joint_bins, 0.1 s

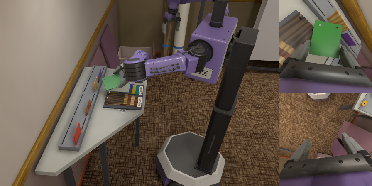R joints 156 73 34 129 75 105 -128, 383 -291 257, 0 0 -100, 62 79 0, 94. L joints 93 52 64 124 -116 -93 -8, 512 217 109, 61 24 -76, 72 -57 39, 88. Torso joints 776. Base. Camera -114 1199 935, 34 -70 -63, -89 -45 2

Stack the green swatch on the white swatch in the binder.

128 128 128 128 128 128 128 255 129 122 124 126 130 130 105 217 128 128 128 128
